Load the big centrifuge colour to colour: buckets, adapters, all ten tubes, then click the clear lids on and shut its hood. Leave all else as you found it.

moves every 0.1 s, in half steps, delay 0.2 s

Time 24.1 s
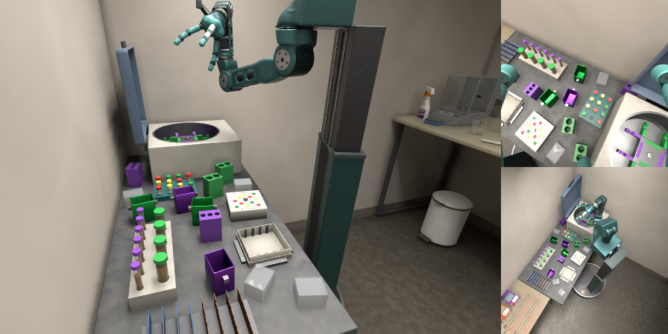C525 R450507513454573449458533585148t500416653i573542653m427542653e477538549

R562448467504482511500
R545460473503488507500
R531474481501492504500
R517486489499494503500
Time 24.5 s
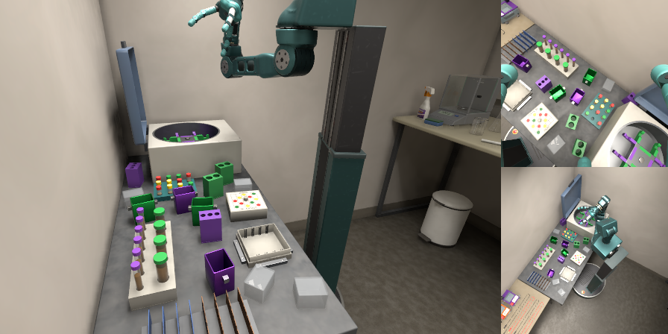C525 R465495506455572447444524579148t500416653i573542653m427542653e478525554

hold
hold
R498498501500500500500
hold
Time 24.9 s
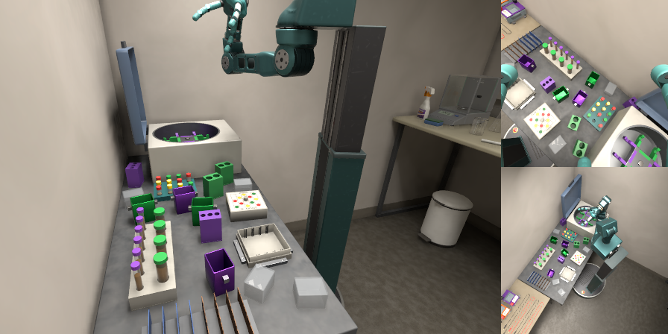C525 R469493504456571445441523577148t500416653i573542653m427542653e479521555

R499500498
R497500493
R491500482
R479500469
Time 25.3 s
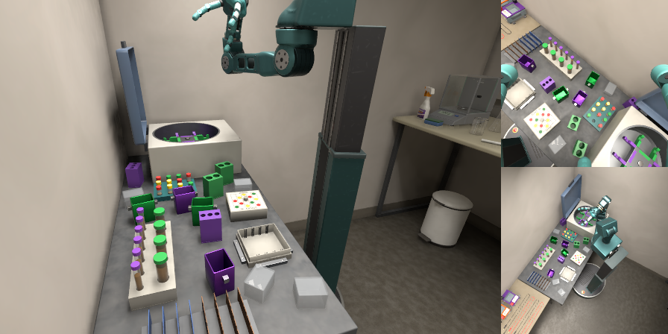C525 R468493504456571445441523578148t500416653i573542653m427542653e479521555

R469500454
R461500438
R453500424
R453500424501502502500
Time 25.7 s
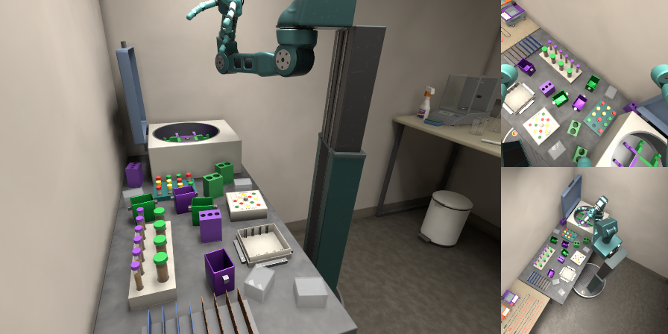C525 R464492497456571446441523578148t500416653i573542653m427542653e473521550

R458500433
R469500450
R480500467
R489500483
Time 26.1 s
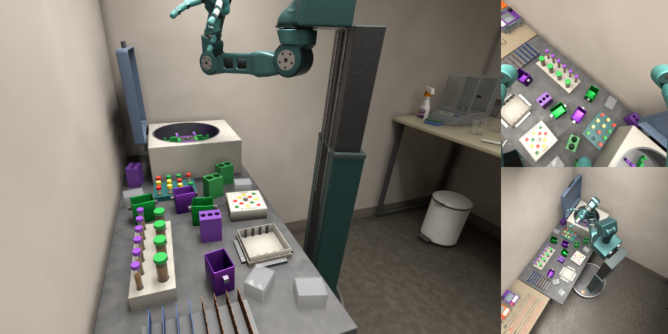C525 R455493482455571446442522578148t500416653i573542653m427542653e460520535

R495500493
hold
hold
R499512496501502497500
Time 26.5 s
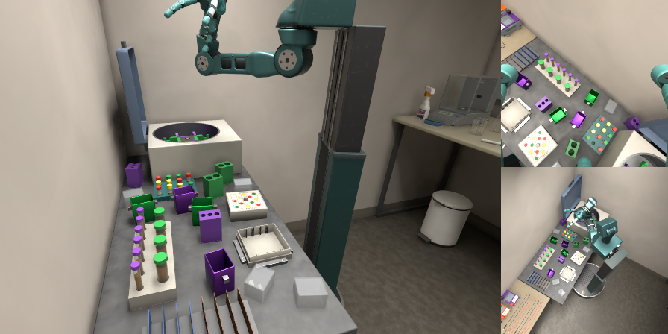C525 R453493478455571446442522578148t500416653i573542653m427542653e457520529

R497526493500504494500
R494548485500510489500
R491566482503514486500t500503500i498499500m502499500
R488588475503518480500t500508500i493496500m507496500
R486604469501522476500t500512500i490494500m510494500
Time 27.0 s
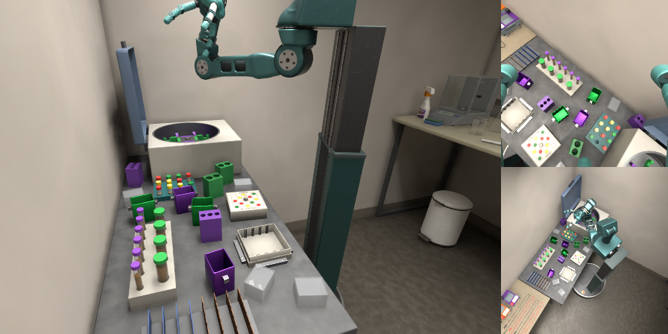C525 R452500476456574449447525581148t500416653i573542653m427542653e456528525

R486620465500526474500t500510500i490495500m509495500
R488628464499528475500t500507500i491495500m509495500
R491632465494528474500t500505500i491495500m509495500
R494634468490528474500t500505500i491495500m509495500
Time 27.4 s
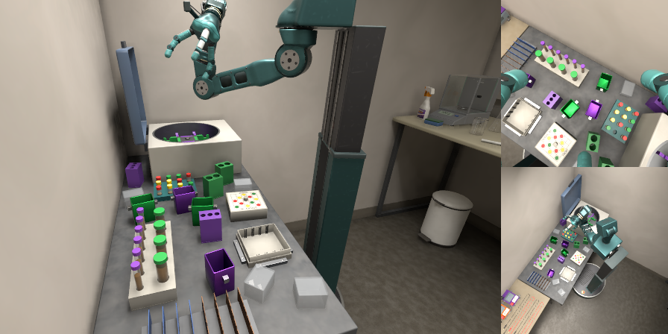C525 R449519471461580455463531588127t500428653i562536653m437536653e456543515

R498634468489530477500t500506500i491495500m509495500
R498634468493530477500t500507500i490495500m509495500
R499634466500530474500t500508500i490494500m510494500
R499636466508528471500t500508500i496498500m508495500
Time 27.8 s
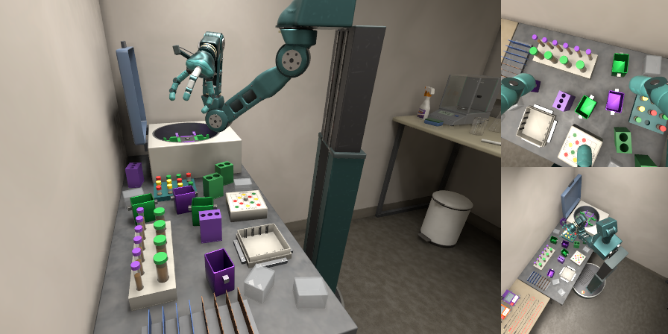C525 R448547464467585458488541591106t500435653i552530653m448530653e471571503

R505636468516528470500t500508500i496498500m504498500
R509634473524526469500t500508500i497498500m502499500
R515634479534524465500t500503500i500500499
R524632484537522464500t500508499i485491497m515491497
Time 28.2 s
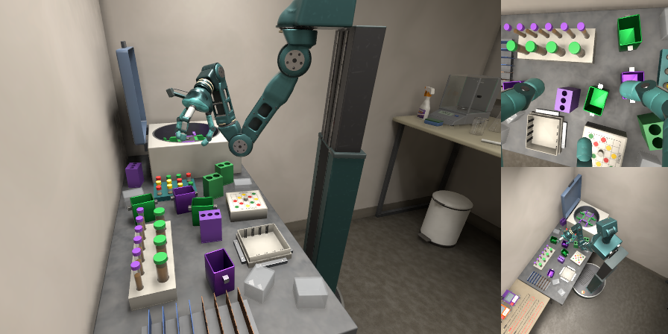C525 R449576457478592468515536592086t500445653i544525653m458524653e492589490

R531626490532518472500t500502500i499499500m501499500
R531614496524514484500t500509499i491495499m508495499
R526598500513510495500t500500501i506503501m494504501
R516578502506506500500t500499500
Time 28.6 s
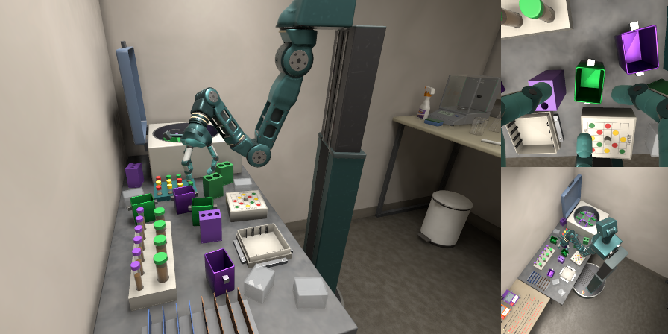C525 R454603454498600493535507594068t500453652i535520651m466520652e506595483

R507558502
R502538499
R499520498
hold
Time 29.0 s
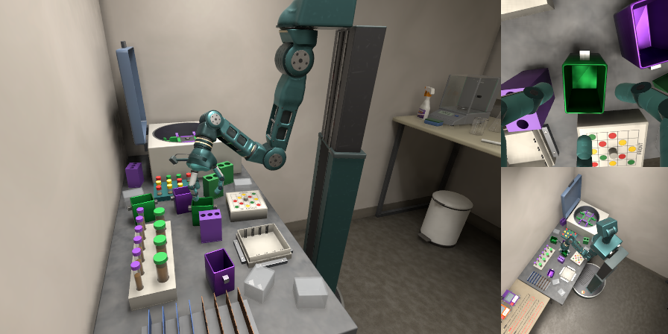C525 R458620455500600500539500592076t500453653i540523652m460523653e519597485

hold
hold
R500506500
R498516501
R498526501
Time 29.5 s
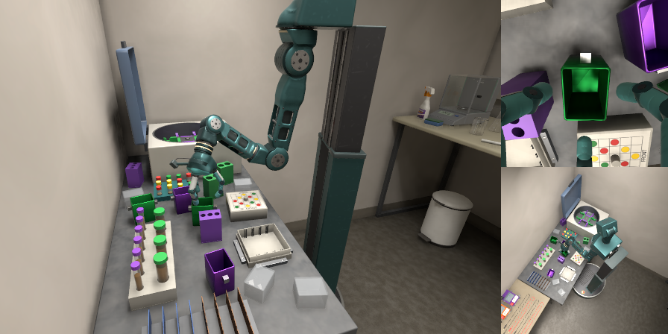C525 R458623455500600500539500592077t500453652i541523652m460523653e521598485

R498530501
R498528501501500502500
R500520500t500503500i498499500m503499500
R500512500t500505500i496498500m504497500
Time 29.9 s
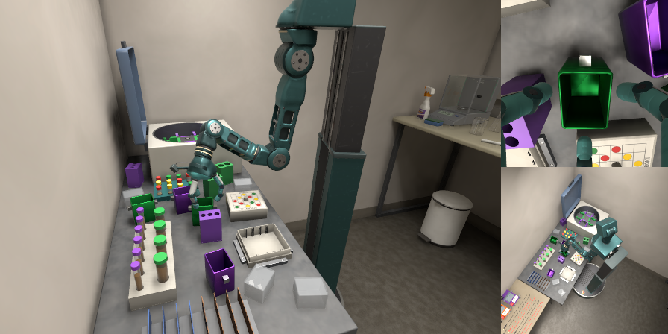C525 R458628455500600500539500592077t500453652i541523652m460523653e522598486

Rt500505500i496497500
Rt500505500i496497500m505497500
Rt500505500i496497500m505497500
Rt500501500i499500500m501499500
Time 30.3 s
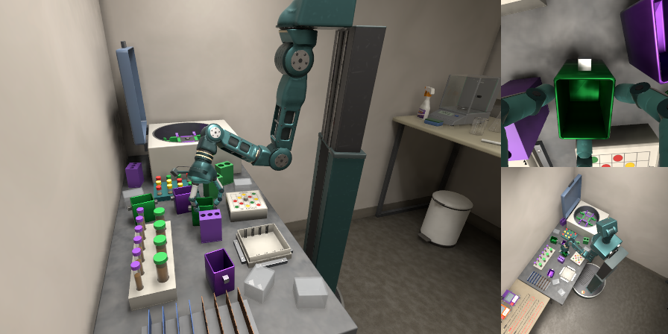C525 R457631455499600500539500592068t500458653i537521653m463521653e524598486

Rt500505499i493496499m507496498
Rt500511497i486492496m514492496
R500498500t500515496i482490494m518490494
R500486500
R500472500m514492495
R496452500m513493496
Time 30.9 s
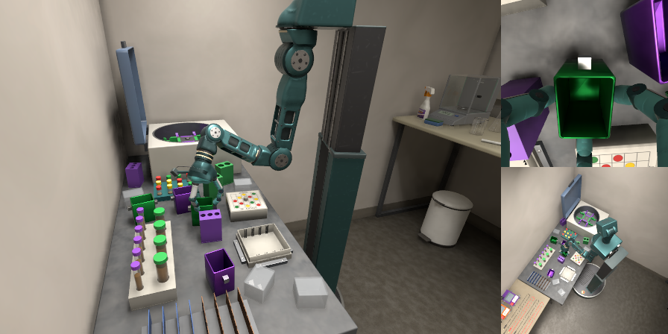C525 R457631455499600500539500592062t500460652i535520652m467519652e524598486

R492432501499502498500i484490495
R481414505500508496500
R470406512500514496500
R458412525499520498500
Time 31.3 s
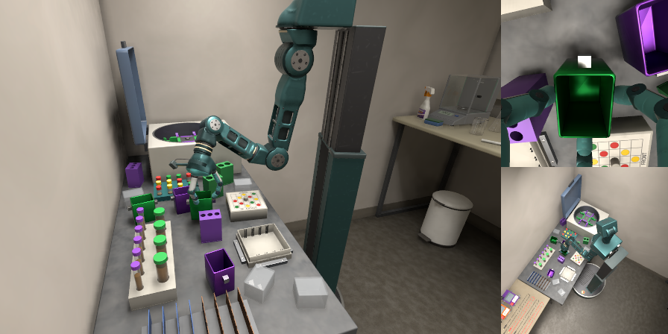C525 R456619455500600500540500592061t500460652i535520652m468518652e515597484

R452424541500526500500i484489495
R443440563499534503500i484489495
R436450583500540504500i484489495
R432456600500542504500i484489495
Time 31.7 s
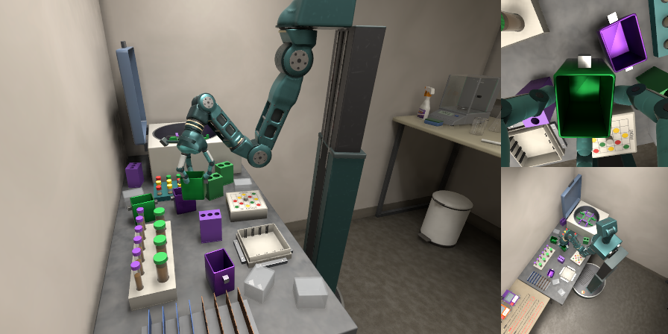C525 R449604460501600499552500586061t500460652i535520652m468518652e503593483

R430458607499544503500i485489495
R434456612499544503500i485488495
R439452612501542502500i485488495
R444448614503540501500i485488495
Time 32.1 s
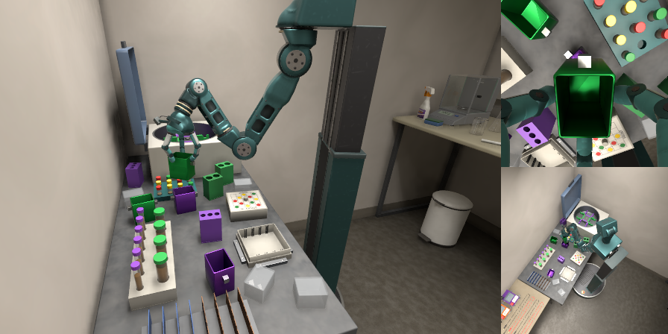C525 R435595479499600498575502567061t500460652i535520652m468518652e491588490

R449448615502538499500i485488495
R452450618502538499500i485488495m512492497
R454456619502536499500i485487495
R453468622502536499500i485487495
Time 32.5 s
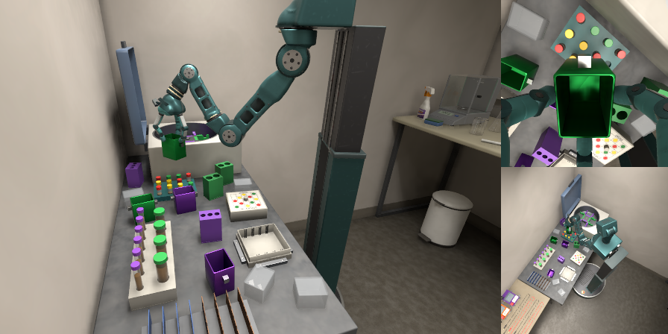C525 R423585502498600498591502542061t500460652i535520652m468518652e479579501

R452480624502534499500i485487495m512492496
R453490626502534499500i485487495m512492496
R451496627503534501500i486487495m512492496
R452502624503532501500i486487495m512492496
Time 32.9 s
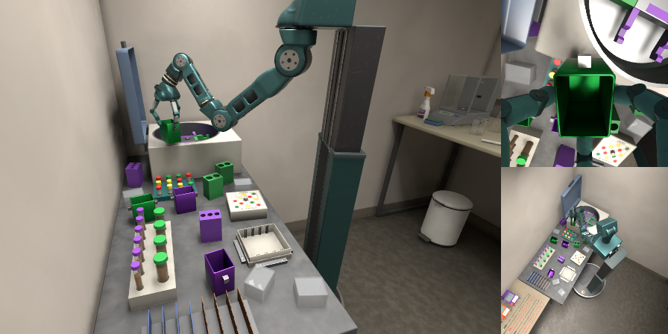C525 R411578531500600499599500514061t500460652i535520652m468518652e470566517

R453508620503530501500i486486495m512492496
R456518607501528502500i486486495m512492496
R462526590501524502500i486486495m512492496
R474538564503516503500i486486495m511492496
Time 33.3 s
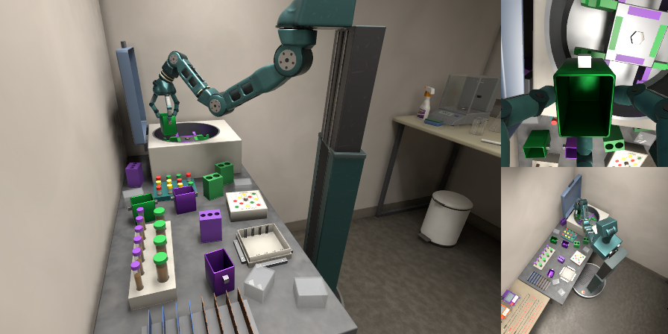C525 R402578553501600499600499494061t500460652i535520652m468518652e468556525

R482544542503510503500i486486495m511492496
R490544519i486486494m511492496
R495532504i486486494m511493496
R499518498i486486495m511493497
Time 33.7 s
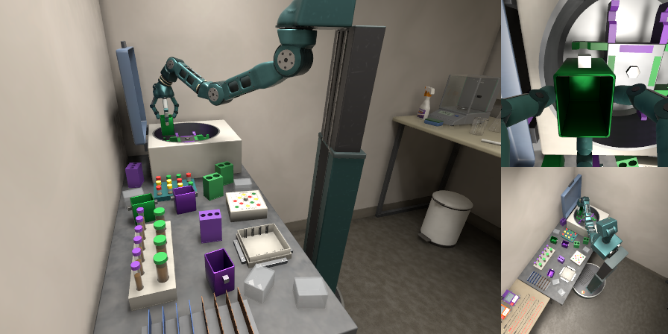C525 R397586569500600499598500481061t500460652i535520652m468518652e466548531

R499506498t500515496i486486495m511493497
Ri486486495m511493497
Ri486485495m511493497
Ri486485495m511493497
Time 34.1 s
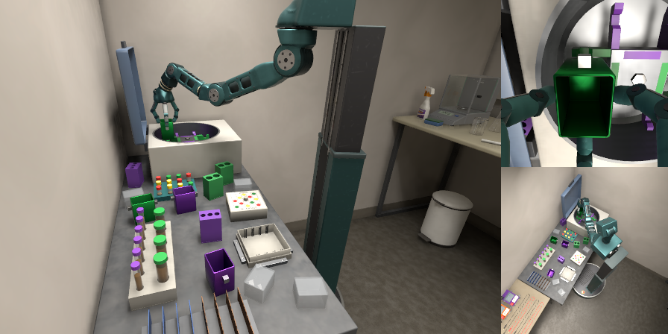C525 R396591569500600500598500480061t500460652i535520652m468518652e467549531

R500502494503502501500i486485495m510493497
R503506490504502500500i486485495m510493497
R502508493i486485495m510493497
R501506497i486485495m510493497
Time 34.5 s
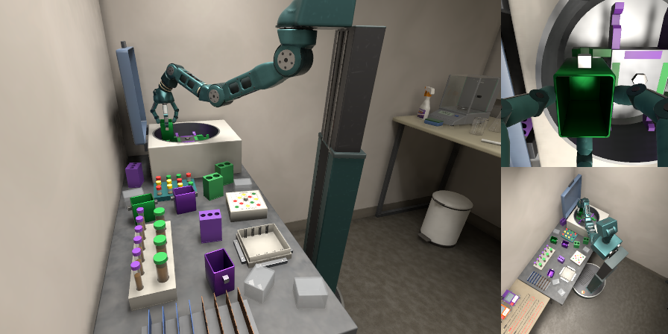C525 R396591569499600501598501479061t500460652i535520652m468518652e467551530

R500508500i486485495m510493497
R500510500i486485495m510493497
R500514500i486485495m510493497
R501514497i486485495m510493497
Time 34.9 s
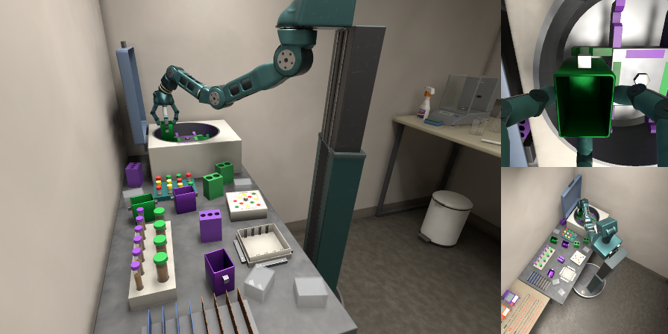C525 R396593568499600501598501479061t500460652i535520652m468518652e467552529

R501520497i486484495m510493497
R500524500i486484495m509493497
R500534500i486484494m509493497
R502538499i486484494m509493497
